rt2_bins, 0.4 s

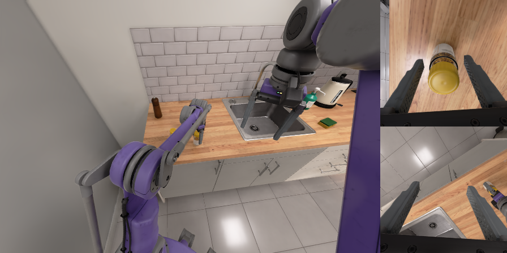R 350 0 1304, 0 0 -100, 0 100 0, 80. L 483 265 967, 0 0 -100, 53 84 0, 68. Camera 29 42 1569, 61 36 -71, 52 -86 0

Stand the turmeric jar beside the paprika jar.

0 128 128 128 128 128 128 0 128 127 121 128 128 128 167
